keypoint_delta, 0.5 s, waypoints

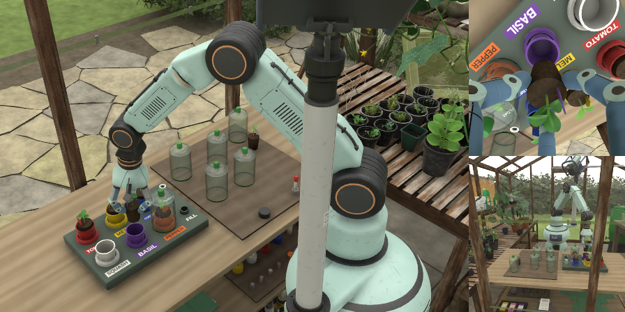R -265 914 985, -9 100 4, -90 -10 42, 36, tips 0 -27 146, 22 13 146, -22 13 147. Base. Camera 1076, 1 60 80, 100 -1 0

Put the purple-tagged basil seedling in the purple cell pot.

R498508493487499507513501494t500505499i494497498m507496497
